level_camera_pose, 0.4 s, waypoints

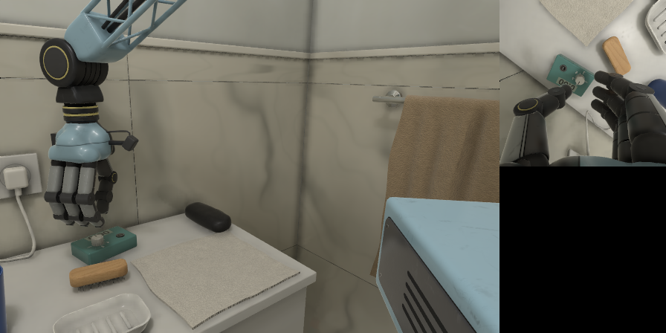R -306 259 619, 2 100 0, -15 0 -99, 37, tips 0 -31 176, 30 29 178, 0 29 178, -30 29 178. Camera 1218, 1 25 97, 100 -2 0
R423565405502600500485500401037t500500500i500500500m500500500r500500500

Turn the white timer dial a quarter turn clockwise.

R423566405501600500486500401037i500500499m500500499r500500499
